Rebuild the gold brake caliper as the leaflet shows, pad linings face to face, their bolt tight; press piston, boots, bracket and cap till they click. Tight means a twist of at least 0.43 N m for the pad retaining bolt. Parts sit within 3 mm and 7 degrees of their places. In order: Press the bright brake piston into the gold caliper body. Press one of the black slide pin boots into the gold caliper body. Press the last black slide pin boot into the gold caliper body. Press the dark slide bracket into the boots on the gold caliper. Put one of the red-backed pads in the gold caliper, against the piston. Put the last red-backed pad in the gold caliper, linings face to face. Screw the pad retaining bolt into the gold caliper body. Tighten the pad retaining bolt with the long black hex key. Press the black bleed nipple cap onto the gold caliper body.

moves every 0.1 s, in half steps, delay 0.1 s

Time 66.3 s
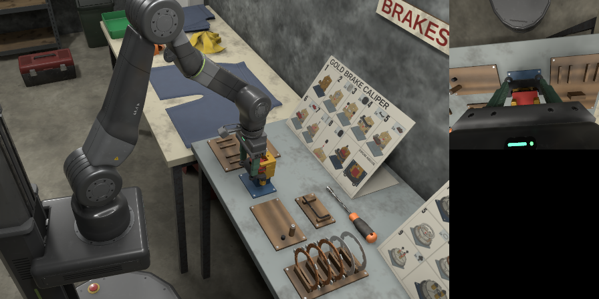C541 R520717485500600499461500592067e461589468

hold
hold
hold
hold
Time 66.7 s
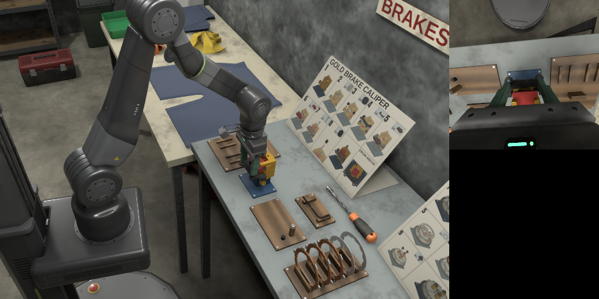C541 R520717485500600499461500592050e461589468

hold
R500498500
R505498503
R512498505
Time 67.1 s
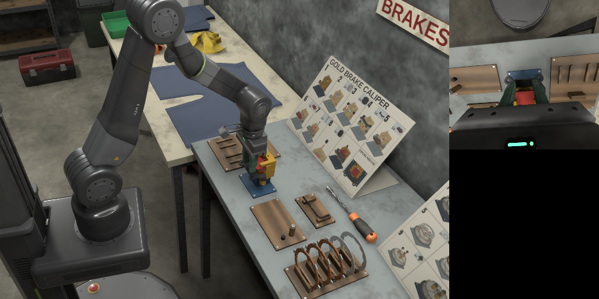C541 R521717485500600499461500592035e461589468

R514500505
R514498505
R507498502
hold
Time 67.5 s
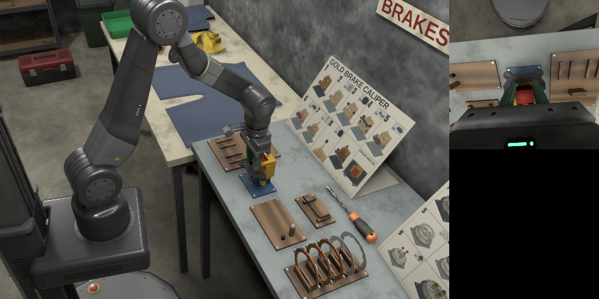C541 R523717487499600499461500592035e463590469

hold
R488484495501498498500
R476470486501494498488
R481468466500478500500
R501476448500458500500
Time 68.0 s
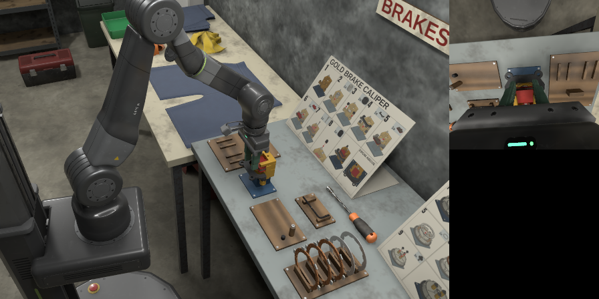C541 R521714485500600500459500591035e460588467

R525488438500446500500
R539498432500442500500
R544504431498440500500
R544502431498438500500
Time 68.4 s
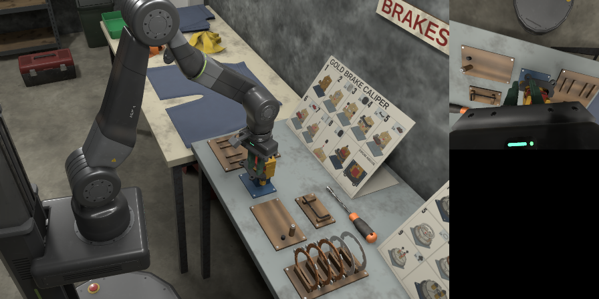C541 R525711473500600500428500570023e461587460

R544502431500436500500
R544502431500438498500
R542504431500438498500
R542502431500438500500
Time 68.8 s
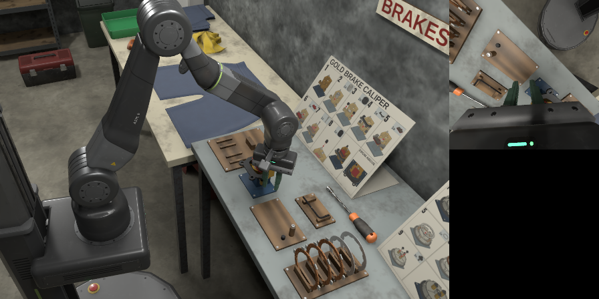C541 R536711457500600500404500529023e468590455

R544502431500438500500
R543504433498440499500
R535510444498446499500
R526518456500456498500
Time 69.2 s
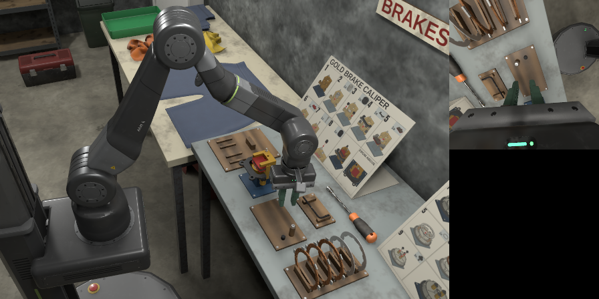C541 R546713442500600500401500483023e476593449

R514530476500472500500
R504536493500488500500
R498536500500496498500
R496526501
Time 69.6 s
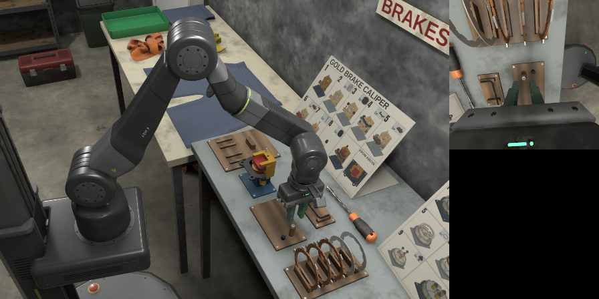C541 R550719436499600500408499461023e482598446

R496514501500500500500
hold
hold
hold
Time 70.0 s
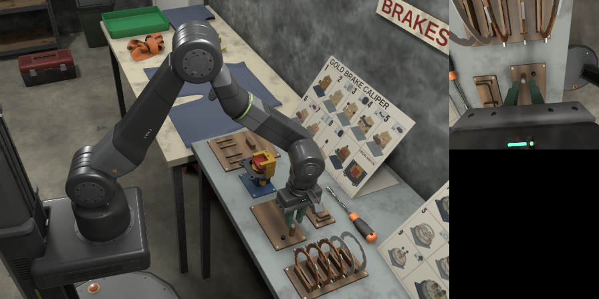C541 R549723436500600500408500461023e484599447

hold
hold
hold
R499498502
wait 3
R500506502
R500516502
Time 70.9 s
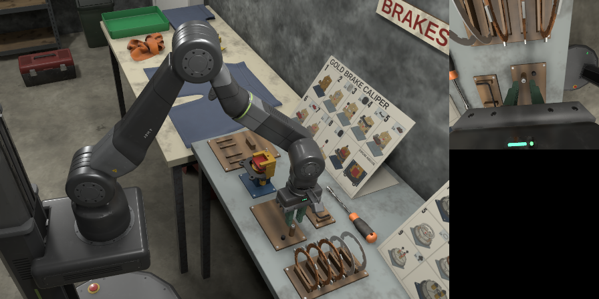C541 R549723437500600500408500461023e484599447

R500522502
R498522500
R498512500
R498502500
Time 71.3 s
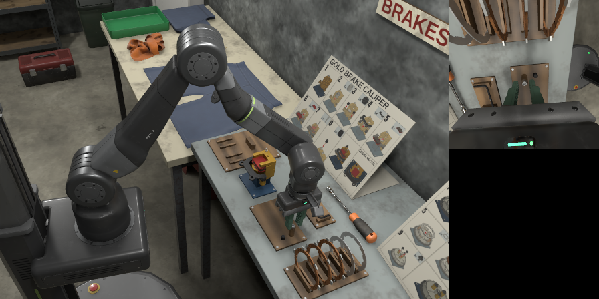C541 R550727437500600500408500461023e487601447

hold
R498498500500498500477
hold
hold
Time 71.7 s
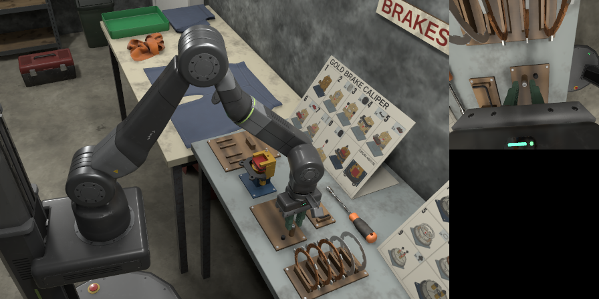C541 R550727437500600500408500460023e487601447

hold
hold
hold
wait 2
R498480500
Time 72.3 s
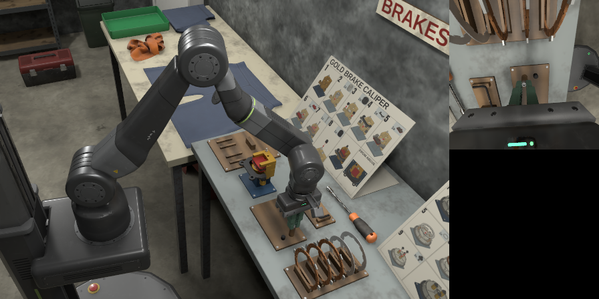C541 R550727437500600500408500460009e487601447

R498458500
R498442500500498498500
R497438505500494500500
R490442527500476500500
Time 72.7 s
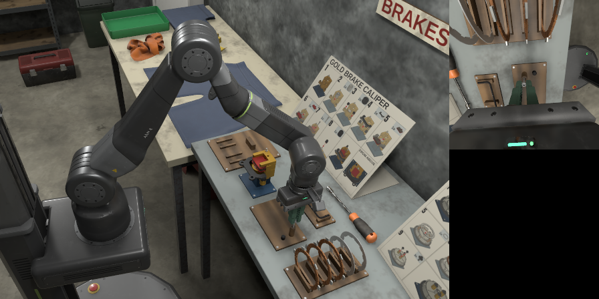C541 R550720437500600500409500460009e483598447

R483448554500458500500
R477456574500446500500
R476462583500440500500
R475466587500438500500
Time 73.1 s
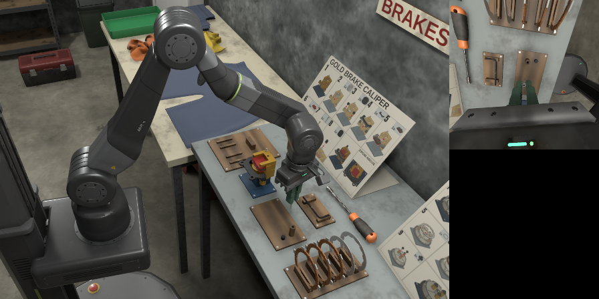C541 R547709447500600500423500436009e474592451

R475466587500438500500
R474466585500438500500
R474466585500440502500
R474466585500440502500
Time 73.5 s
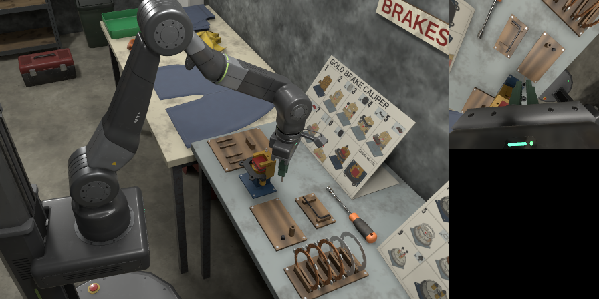C541 R542701466501600499462499408009e466589458

R476466584502438500500
R477468580502442500500
R477476570500448500500
R485504547500462500500
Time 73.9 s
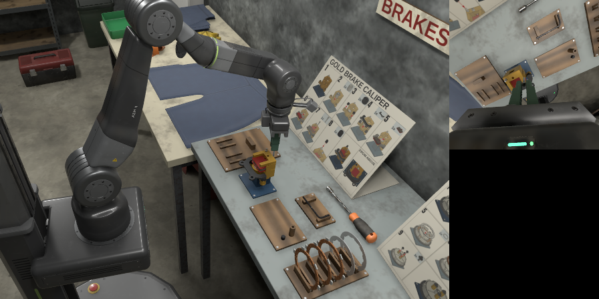C541 R537694485500600499507499400009e460587463

R493530520502478501500
R497538505502490501500
R500528500
R498514499
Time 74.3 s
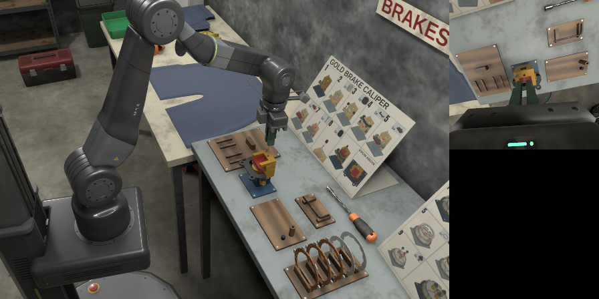C541 R535698492500600500527500404009e462589467

hold
hold
hold
hold
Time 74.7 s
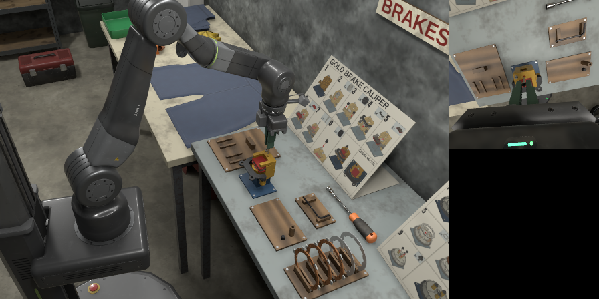C541 R535700492500600500527500404009e462589467

hold
hold
R497498497
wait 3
R500502498
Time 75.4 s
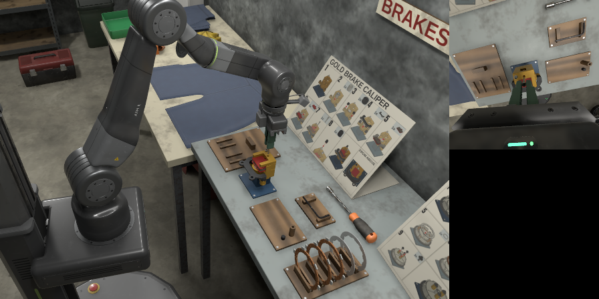C541 R535700491500600500527500404009e462589467

R498504499
R498508499498500500500
R498508499
R498508499
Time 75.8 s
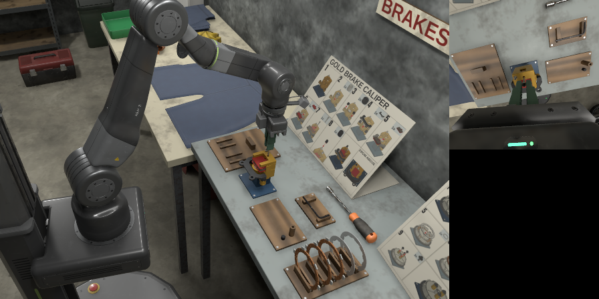C541 R535702491500600499527499404009e463590468

R498508499
R498510499
R500510498
R500508498
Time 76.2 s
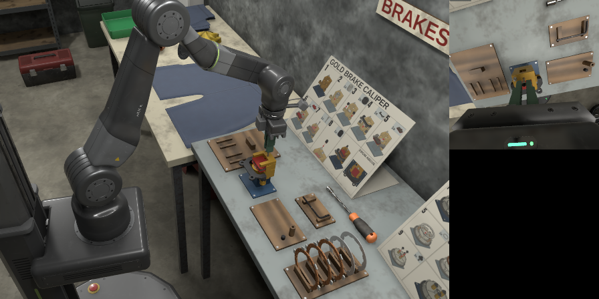C541 R535704491500600499527499404009e464590468

R498508499
R498508499
R498510499
R498510499
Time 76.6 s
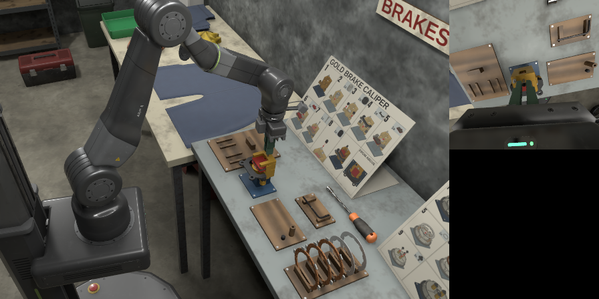C541 R535706491500600499527499404009e465591469

R500508498
R500508498
R498508499
R498508499
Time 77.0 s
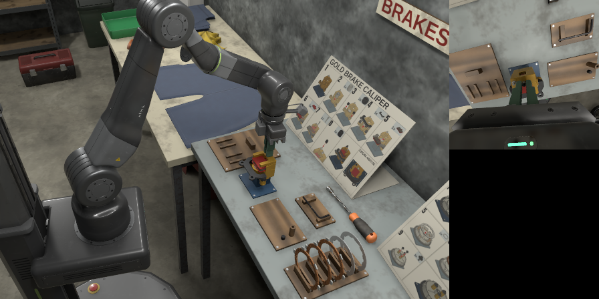C541 R535709491500600499527500404009e466592469

hold
R498498499
hold
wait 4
R500500498502548500500
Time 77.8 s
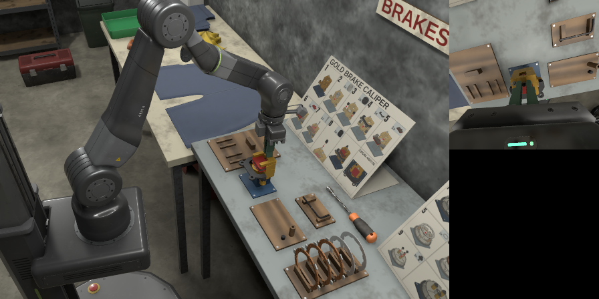C541 R535709491500600499527499404009e466592470

R500500498501596498500
R501500496501610498500
R501500496502610500500
R499500496500612500500
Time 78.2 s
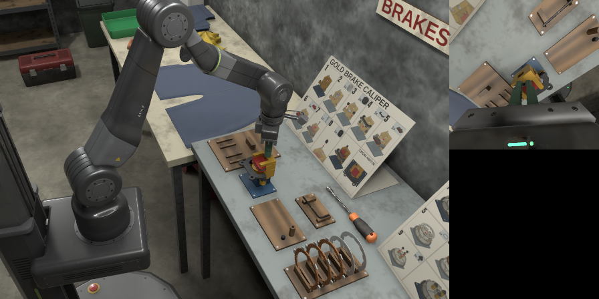C541 R535709492501600500471500404009e466592469

R499500496500612500500
R499500496500612500500
R499500494500612502500
R499500494500610502500
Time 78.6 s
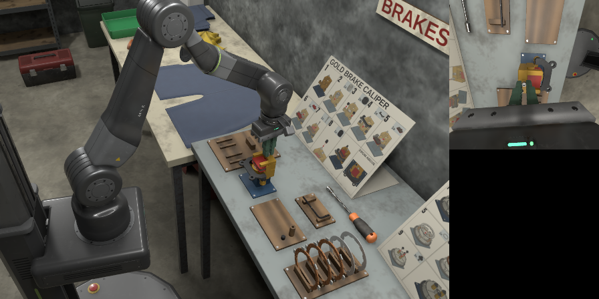C541 R535709492501600500409501458009e466592469

R499500494500610500500
R499500494498612500500
R497500495499612502500
R497500495500612502500
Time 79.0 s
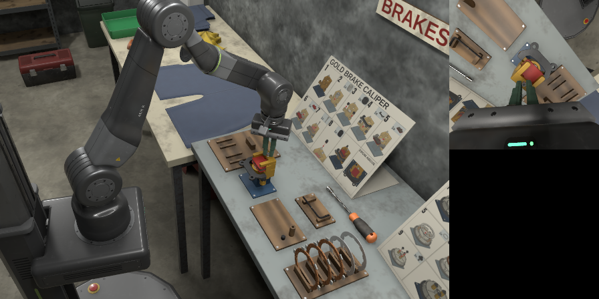C541 R535709492501600501408501540009e466592469

R497500495500612502500
R497500495500612502500
R497500495500610502500
R497500495500610502500
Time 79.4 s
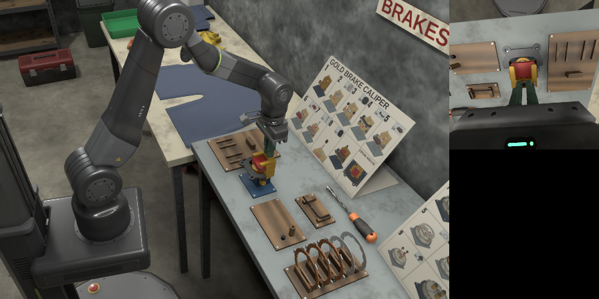C541 R535709492501600500470500595009e466592469

R495500497500612502500
R495502497500612500500
R495502497500612500500
R495502497500612502500
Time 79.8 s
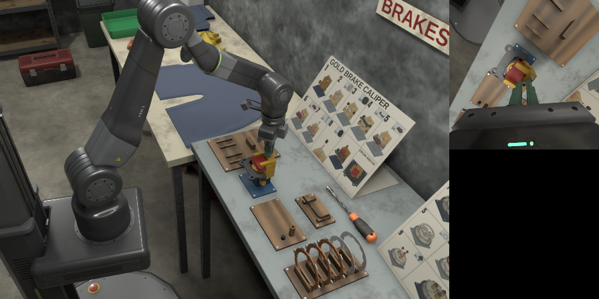C541 R535709491501600500551500586009e466592469

R497502497502610501500
R498502499502610501500
R498502499500612500500
R498502499500612500500
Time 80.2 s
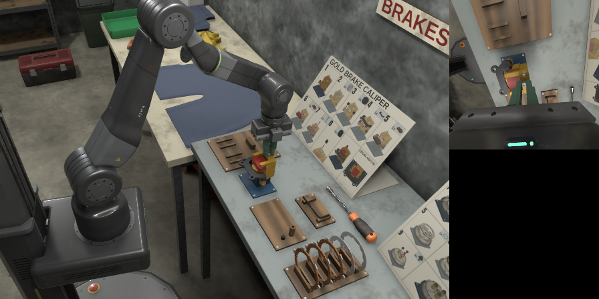C541 R535709491500600500598500519009e467592469

R498502499500604500510
R498502499500564500504
R500502498500522500500
hold
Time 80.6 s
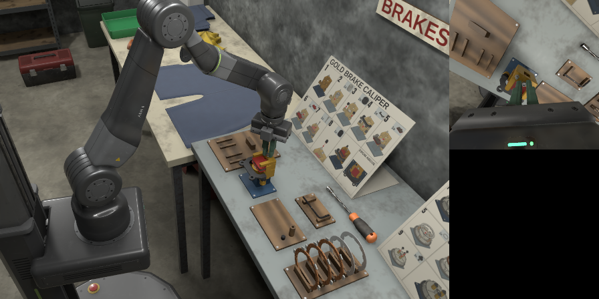C541 R535709491501600500587499451009e466592470

hold
R498498499
R498496499500492500500
R498490499500454500500
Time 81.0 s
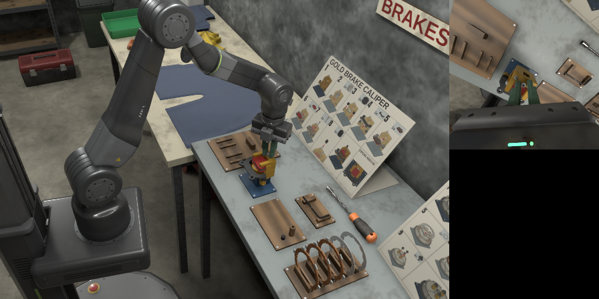C541 R535710491500600500587500450013e467592470

R498484500500412500500
R498484499500392500500
R498490499500388500500
R498494499500388500500
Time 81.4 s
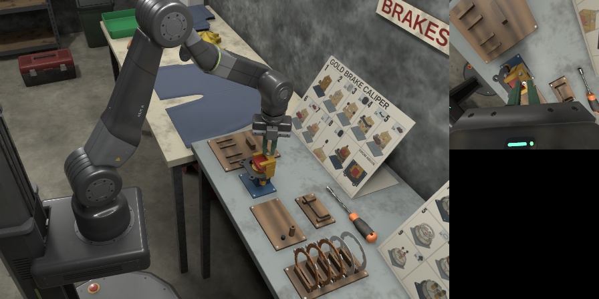C541 R535707491500600500600500503013e465591469

R500496500500388500500
R498498499500388500500
R498500499500390500500
R498498499500390500500
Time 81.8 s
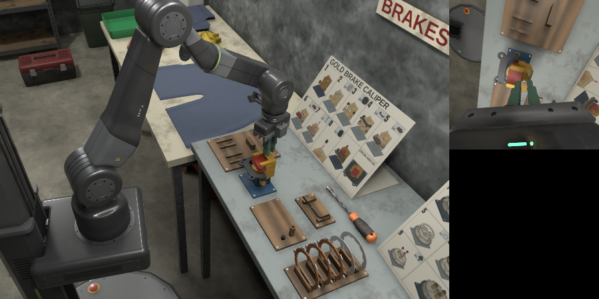C541 R535707491500600500563500577013e465591469

R500498498500388500500
R500498498500388498500
R498500499500388498500
R498498499500388500500
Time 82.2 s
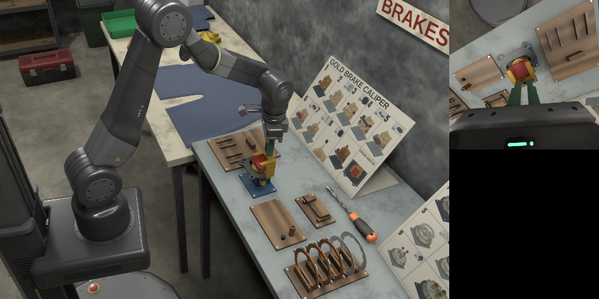C541 R535707491500600500484500599013e465591469

R498498499500390500500
R498500499500390500500
R498500499500388498500
R500498498500388498500
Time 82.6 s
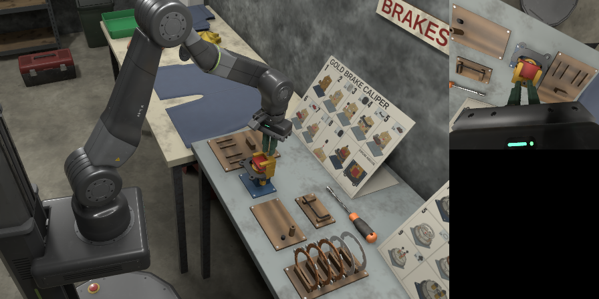C541 R535707491500600501416500554013e465591469

R498498499498388499500
R498498500498388500500
R498498500500390500500
R500498498500390500500
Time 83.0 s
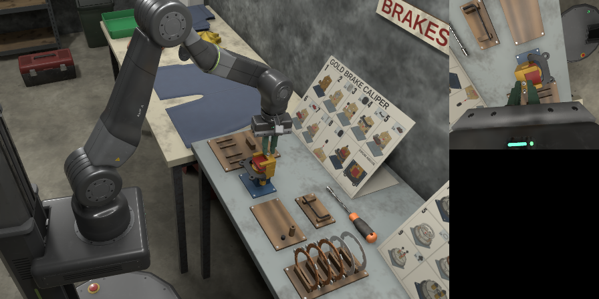C541 R535707491500600500404500472013e465591469

R497498497500388500500
R498500499500388500500
R498500499500390498500
R500500500500390498500
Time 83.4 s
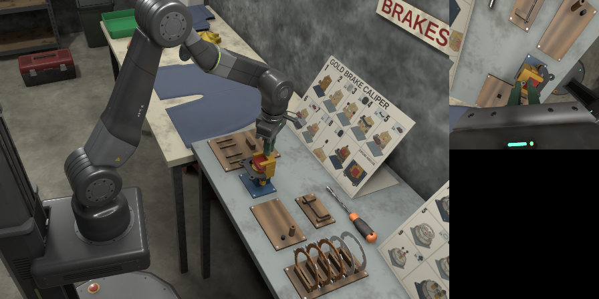C541 R535707491500600500457500410013e465591469

R498502500500396500500
R498502499500434500500
hold
hold
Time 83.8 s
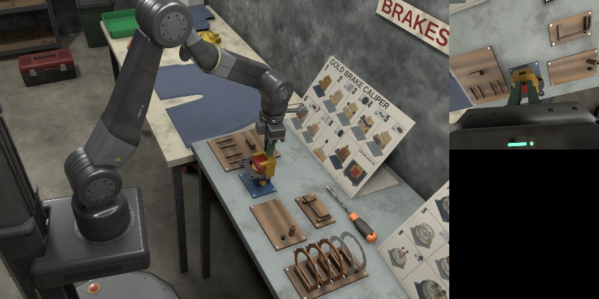C541 R535708491500600500525500403013e466591469

hold
R500508500500500500500
R500514500500500502487
R500510500
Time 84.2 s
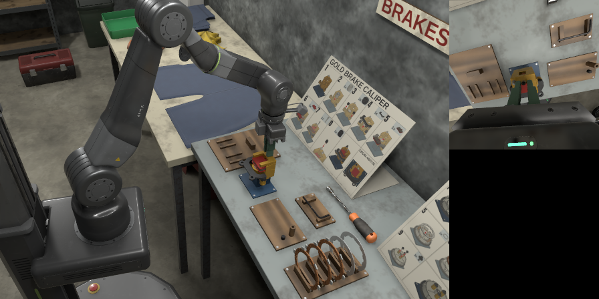C541 R535708491500600500526500403013e466592469

hold
R498500499
hold
hold
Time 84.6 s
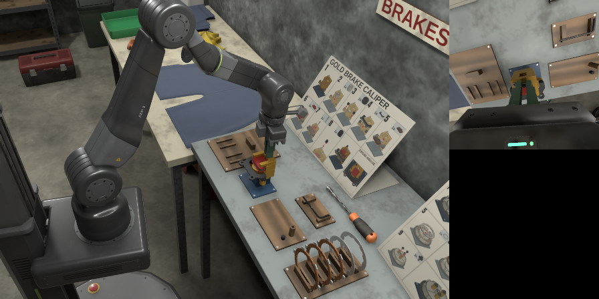C541 R535710492500600500526500403009e467592470

R498500499500508500500
R498500499500546500500
R498500499500588500500
R498500499500608500500
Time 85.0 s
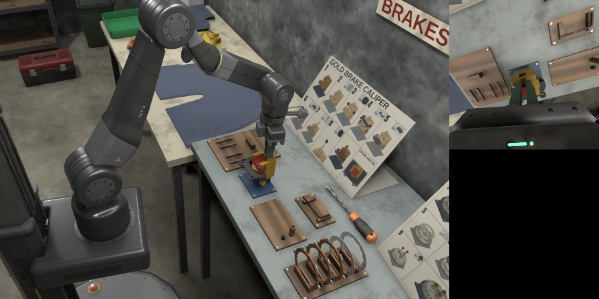C541 R535710492500600500511500401008e467592470

R498500499500610500500
R498500499500610500500
R498500499500612500500
R498500499500612500500
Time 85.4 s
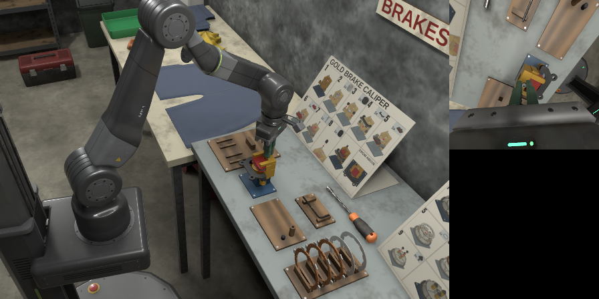C541 R535710491500600500435500424008e467592470

R498500499500610502500
R498500499500610502500
R500500498500612500500
R500500498500612500500
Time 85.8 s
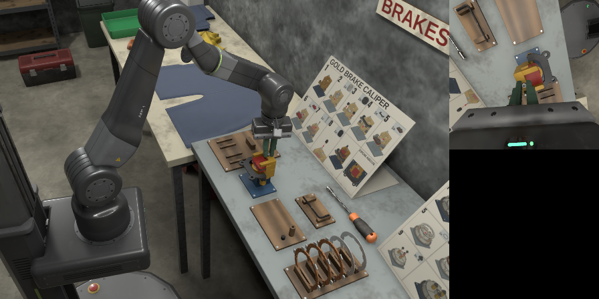C541 R535710491500600500400500499008e467592470

R500500498500612500500
R500500498500612500500
R500500498500610502500
R500500498500610502500
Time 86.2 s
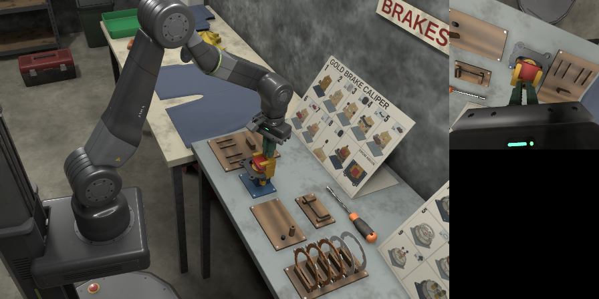C541 R535710491500600500433500574008e467592470

R500500498500612500500
R500500498500612500500
R500500498500612500500
R500500498500612500500
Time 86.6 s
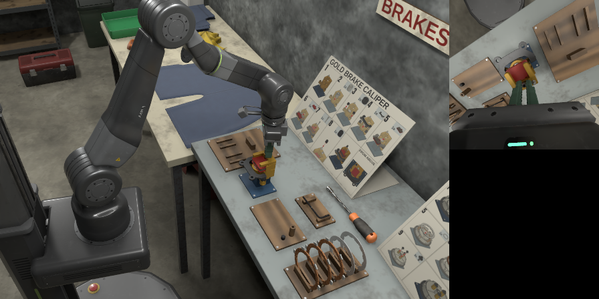C541 R535710492500600500511500599008e467592470

R500500498500610500500
R500500498500612500500
R500500498500612500500
R500500498500612500500
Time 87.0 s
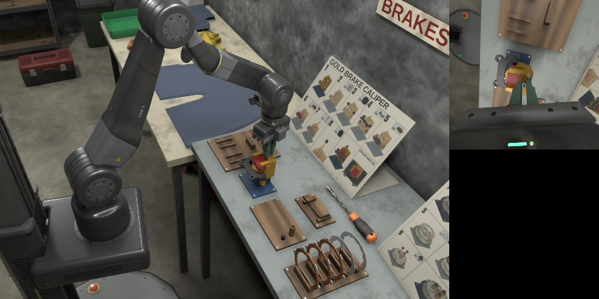C541 R535710492500600501582500558008e467592470

R499500496500610500500
R499500496500610500500
R499500496500604502510
R499500496500566502505
